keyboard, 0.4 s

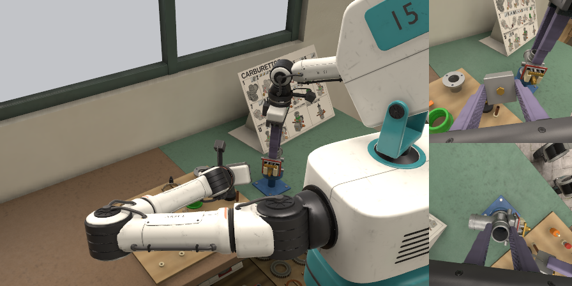R 188 771 1126, -1 100 0, -30 0 -95, 34. L 69 785 1032, 26 51 82, 95 -28 -13, 55. Base. Camera 914, 0 55 83, 100 -1 0

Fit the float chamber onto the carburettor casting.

R> x34 L> d17 f4 s9 i5 e2 j1 x10
